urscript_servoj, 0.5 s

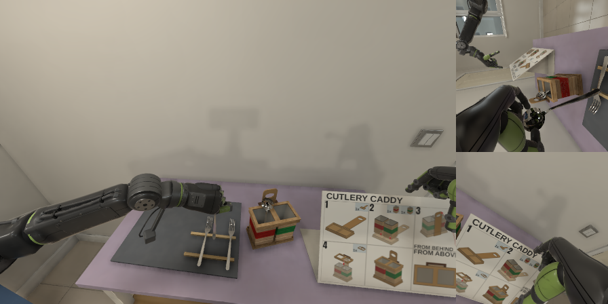R joints 116 96 -88 113 82 -84 26, 388 -473 329, 0 0 -100, 98 -17 0, 68, tips 15 -10 124, 15 102 125, 6 43 74, -10 41 66, -21 40 59. L joints 71 52 -71 124 74 -38 -57, 465 44 247, 75 -28 -60, 35 94 0, 25, tips 16 -20 107, 16 -74 108, 6 -45 63, -11 -43 55, -22 -42 51. Torso joints 458. Camera 112 1 631, 86 3 -51, 3 -100 0
servoj([2.0265, 1.6746, -1.5365, 1.9766, 1.4280, -1.4574, 0.4574]) # right
rq_move(74) # right
set_thumb([0.015, -0.010, 0.124]) # right
set_index([0.015, 0.102, 0.125]) # right
set_middle([0.006, 0.043, 0.074]) # right
set_ring([-0.010, 0.041, 0.066]) # right
set_little([-0.021, 0.040, 0.059]) # right
servoj([1.2328, 0.9075, -1.2425, 2.1587, 1.2987, -0.6656, -1.0000]) # left
rq_move(189) # left
set_thumb([0.016, -0.020, 0.107]) # left
set_index([0.016, -0.074, 0.108]) # left
set_middle([0.006, -0.045, 0.063]) # left
set_ring([-0.011, -0.043, 0.055]) # left
set_little([-0.022, -0.042, 0.051]) # left
set_torso([0.458])

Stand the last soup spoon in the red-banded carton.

servoj([2.0287, 1.6749, -1.5337, 1.9776, 1.4299, -1.4615, 0.4578]) # right
rq_move(73) # right
set_thumb([0.016, -0.010, 0.124]) # right
set_index([0.015, 0.103, 0.125]) # right
servoj([1.3125, 0.5270, -1.2062, 2.0423, 0.9136, -0.8518, -0.6356]) # left
rq_move(229) # left
set_thumb([0.016, -0.029, 0.104]) # left
set_index([0.018, -0.064, 0.104]) # left
set_ring([-0.011, -0.044, 0.055]) # left
set_torso([0.457])
